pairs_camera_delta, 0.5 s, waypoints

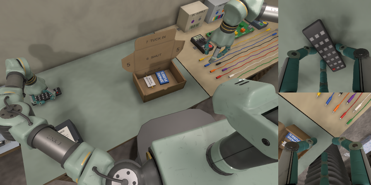R 345 -173 770, -1 52 85, 60 68 -41, 44, tips 0 -30 146, 26 15 146, -26 15 146. L -487 24 858, -1 52 86, -49 -75 45, 47, tips 0 39 147, 21 -18 145, -22 -18 145. Base. Camera 763, 1 -52 -85

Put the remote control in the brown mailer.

R: position x=+1 y=+0 z=+0 rotation rx=+0.0 ry=+0.1 rz=-0.1 grip=-1 thumb thumb_x=+0 thumb_y=+0 thumb_z=+0 index index_x=+0 index_y=+0 index_z=+0 middle middle_x=+1 middle_y=+0 middle_z=+0 | L: position x=+3 y=-18 z=-30 rotation rx=-0.5 ry=+0.2 rz=-0.2 grip=-15 thumb thumb_x=+0 thumb_y=-17 thumb_z=-4 index index_x=-5 index_y=+11 index_z=-3 middle middle_x=+5 middle_y=+10 middle_z=-3 | base forward=-1 left=+0 turn_left=+0.0
